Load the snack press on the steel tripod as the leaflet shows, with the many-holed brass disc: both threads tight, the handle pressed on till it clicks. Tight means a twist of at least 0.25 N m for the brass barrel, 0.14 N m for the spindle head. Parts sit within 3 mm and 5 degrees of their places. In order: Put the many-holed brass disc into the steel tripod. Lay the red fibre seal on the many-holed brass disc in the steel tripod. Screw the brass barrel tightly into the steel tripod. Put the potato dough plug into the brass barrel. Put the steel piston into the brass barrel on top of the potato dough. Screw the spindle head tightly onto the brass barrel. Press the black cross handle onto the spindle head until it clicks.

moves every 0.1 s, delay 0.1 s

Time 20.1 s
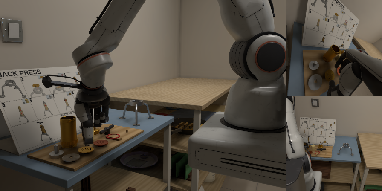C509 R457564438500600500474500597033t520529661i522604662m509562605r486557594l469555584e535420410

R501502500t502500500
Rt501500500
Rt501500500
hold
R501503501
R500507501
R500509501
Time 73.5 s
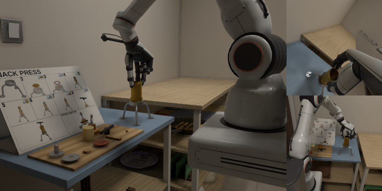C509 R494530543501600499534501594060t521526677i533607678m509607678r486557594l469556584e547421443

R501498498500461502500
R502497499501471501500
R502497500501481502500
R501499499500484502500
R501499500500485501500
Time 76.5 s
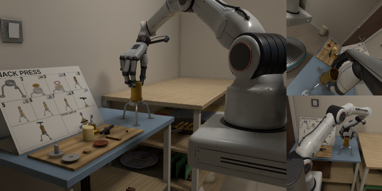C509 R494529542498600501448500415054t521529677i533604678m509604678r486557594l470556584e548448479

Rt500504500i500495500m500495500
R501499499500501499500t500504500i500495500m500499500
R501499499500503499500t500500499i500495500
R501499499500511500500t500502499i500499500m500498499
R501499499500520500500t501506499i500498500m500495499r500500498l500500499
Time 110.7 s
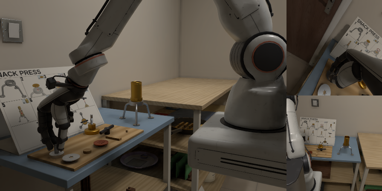C509 R435563432501600500417500556008t522552677i534582678m509580678r486557594l470556585e532421414

Rt500499500i500495500m500501500
Ri500497500
Rt500505498i499499499m500497498r500500499l500500499
Rt501511497i499499499m500494498r500500496l501500496
Rt500507498i499500499m500496499
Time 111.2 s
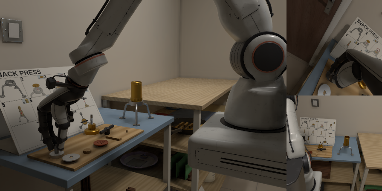C509 R435563432500600500417500556005t521552677i534579678m509579678r486557593l469556584e532421414

Rt500507498i500498499m500497499r500500496l501501496
R501498501t500507498i499497499m500496498r500500496l501501496
R501491501r500500496
R502482501i499497499r500501496l501501497
R504470506t500508498r500501496l500501497
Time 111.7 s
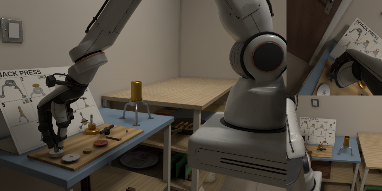C509 R435561432500600500417500556004t522553676i533579678m509578678r486557587l470557578e533421414

R507463513500499500500
R514464526500498500500t500509498m499495498r500501496l500501497
R520471538500497500500t500510497i499496499m499494498l500501497
R523477543500497500500
R523482543500498500500r499502498l500501498
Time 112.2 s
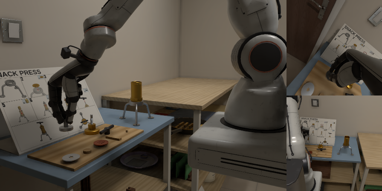C509 R442545445500600500415500553003t522554677i533579678m509578678r486558581l469559574e548414416

R521485539500498500500i499495498
R518487534500498500500m500494497r499502499
R517487532501498499500
R517487532501498499500
R517488532500498500500
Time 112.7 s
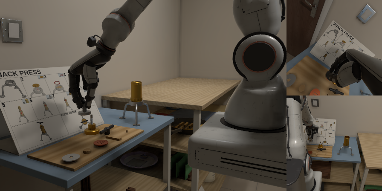C509 R452537464500600500413500549003t522554677i533579678m509578678r486560580l469559572e558412419

R517488531500498500500
R519487534501498499500
R521487537501498499500
R523485540501498500500
R524484543500497500500
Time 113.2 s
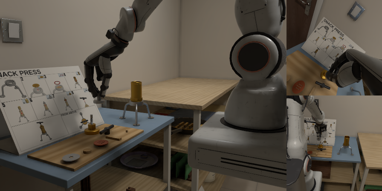C509 R462531482500600500411500546003t522554677i533579678m509578678r485560580l469559572e563411420

R526483547500497499500
R526483547501497499500
R526483547501497499500
R526483547500497499500
R525483547500497499500
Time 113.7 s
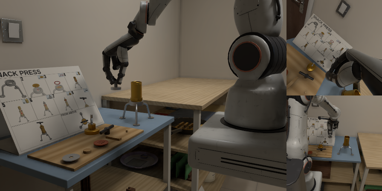C509 R476522507500600500409500540003t522554677i533579678m509578678r485560580l469559572e565411426

R525483547501497499500
R525483546501497500500
R526483546500497500500
R525485543500497499500
R520492537500498499500i500497499r500501499
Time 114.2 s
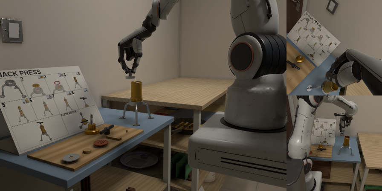C509 R489513533500600499406500534003t522554677i533579678m509578678r485560580l469559572e563414437

R515501527
R508510514501499500500
R502513502
R500508498
hold
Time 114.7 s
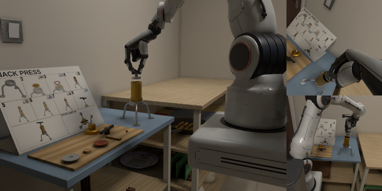C509 R494516543500600499405500532003t522554676i534579678m509578678r486561579l469559572e562418447

hold
hold
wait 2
R500499497
hold
hold
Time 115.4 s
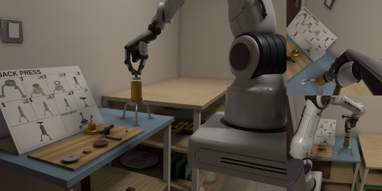C509 R494516543500600500405500532003t522554676i534579678m509578678r486561579l469559572e562418446

R500498499
R500499499
R501502499
R501504499
R501504499500501501500
R501503499
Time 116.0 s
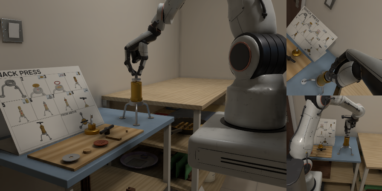C509 R494517542500600500405500532003t522554676i534579678m509578678r486561579l469559572e562418447

R501503499t499509497i499497499m499493497
R501504499
R500504498
R500504498
R500504499
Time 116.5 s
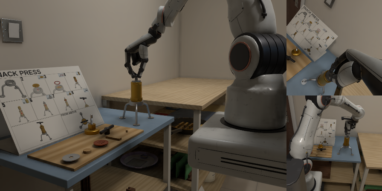C509 R494520542499600500406499533002t522554676i534579678m508577678r486561579l469559572e562418447

R501504499
R501503499
R501503499
R501503499
R501502499
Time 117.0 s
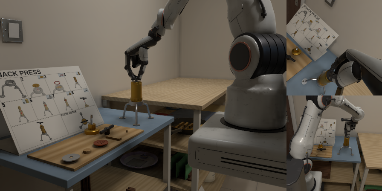C509 R494523542499600500406499533002t522554676i534579678m508577678r486561579l469559572e562419448

hold
R500499499
hold
Rt499508498
Rt499504499i500499500m500497499
Rt500499500i500501500m500501500
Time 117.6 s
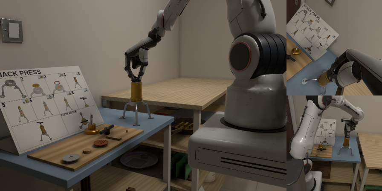C509 R494524542499600500406499533003t522554677i534579678m508577678r486561579l469559572e562419448

hold
Rt500499500i500502500m500502500
Rt500498500i500502500m500502500
Rt500496500i500505500m500506500r500499502l500499502
Rt500494500i500506500m500508500r500498506l501498505
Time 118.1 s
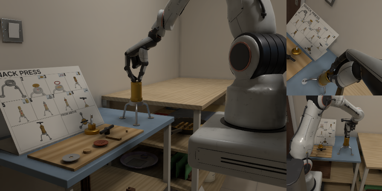C509 R494523542499600500406499533008t522552677i534581678m508580678r486561579l469559572e562419448

Rt500495500r500498505l502496506
Rr500498509l501498507
Rr500500506
R501497499r500500505l500500504
R501493499r500500503
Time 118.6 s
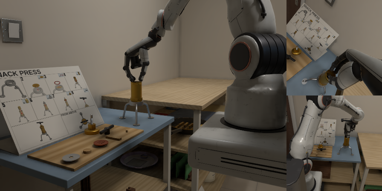C509 R494523542499600500406499533020t522546677i534587678m508587678r486558590l469556581e562419448

R501487499r500500503l500500502
R500481500r500499502l501500502
R500481500r500499502l501500502
R500486499
R501492499
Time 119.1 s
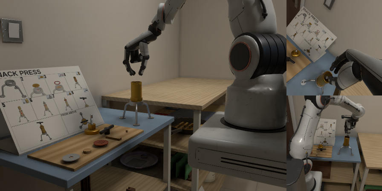C509 R494516542499600500406499533020t522546677i534587678m508587678r486557593l470556584e563418446

hold
hold
R500498499
R498494497500499500500t500494500i500506500m500505499
R495491493500498500500t500490500i500509500m500509499
R487500481501495500500
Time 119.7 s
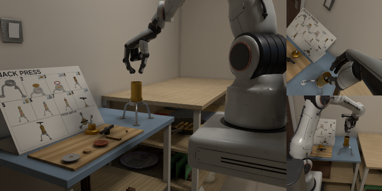C509 R494514542499600500405499533022t522545677i534588678m508588678r486557594l470556584e563417445

R478514469500491500500t500495500
R472522463500489499500
R469523461500489500500
R469523460500489500500
R470524459499488500500
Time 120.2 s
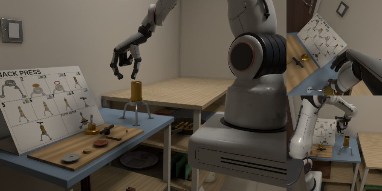C509 R482521527500600501402500517038t521537677i534596678m508596677r486557594l470556584e560417442

R469524459499488501500
R470523460500489501500
R470523459500489501500
R470523460499488501500
R470524461499489501500
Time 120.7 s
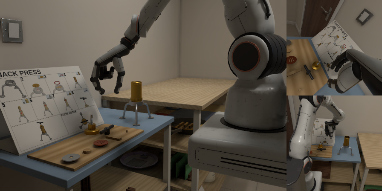C509 R464534505501600501400501495038t521537677i534596678m508596677r486557594l470556584e552418442

R472526464500490501500
R480531472500492501500
R488534483499495501500
R495530492
R500520498
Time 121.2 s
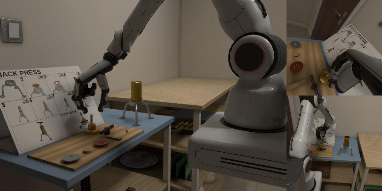C509 R451550488501600500402501479038t521537677i534596678m508596677r486557594l470556584e541424444

R502510500
hold
hold
hold
hold
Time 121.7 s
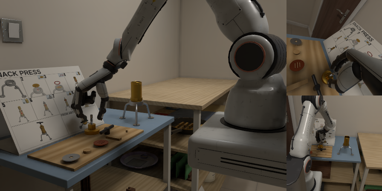C509 R451556488500600500402500478038t521537677i534596678m508596677r486557594l470556584e539426447

hold
R501499501
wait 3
R500503499
R500508499
R500512499
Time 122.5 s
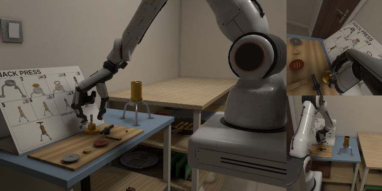C509 R451557488500600500402500479038t521537677i534596678m508596677r486557594l470556584e539426447

R501513499501499500500t500504500i500498500m500498500
R501512499t500506500i500495500m500496500
R501509499t500506500
Rt500505500i500495500m500496500
Rt500504500i500495500m500496500
